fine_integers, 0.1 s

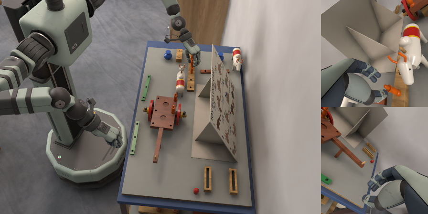R 469 -333 184, 8 0 -100, 99 8 8, 18, tips 13 24 105, 19 55 106, 5 54 106, -9 33 55. L 562 280 95, 18 -9 -98, -88 44 -20, 26, tips 12 -20 105, 20 -59 105, 5 -59 106, -8 -34 55. Base. Camera 859 -834 1171, -24 58 -78, 92 40 2
46886,-33332,18427,20833,22679,906,1775,1259,2417,10467,1937,5482,10564,489,5424,10574,-853,3349,5540,56206,28020,9539,-15876,25698,-2586,2630,1230,-2016,10492,2020,-5919,10546,536,-5891,10580,-827,-3358,5500,0,0,0

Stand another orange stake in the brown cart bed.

46895,-33301,18437,20832,22676,915,1817,1276,2424,10468,1935,5487,10562,406,5344,10575,-855,3349,5550,56201,27995,9129,-15870,25703,-2584,2613,1242,-1992,10495,2017,-5926,10544,533,-5898,10577,-831,-3368,5445,1,-7,2
